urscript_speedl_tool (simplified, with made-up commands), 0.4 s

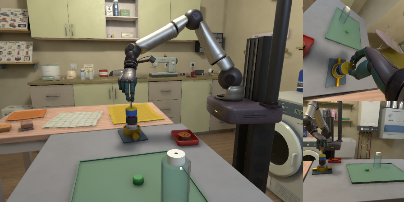R -92 183 868, 0 100 0, -12 0 -99, 21, tips 15 28 124, 24 63 125, 6 65 125, -10 43 56, -22 41 51. Base. Camera 1187, 0 22 97, 100 0 0

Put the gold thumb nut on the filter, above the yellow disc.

speedl(in_tool([0.000, 0.001, 0.023, 0.00, 0.00, 0.00]), a=5)
rq_move(239)
set_thumb([0.000, 0.000, 0.000])
set_index([0.000, 0.000, 0.000])
set_middle([0.000, 0.000, 0.000])
set_ring([0.000, 0.000, 0.000])
set_little([0.000, 0.000, 0.000])
set_base([0.000, 0.000, 0.000])
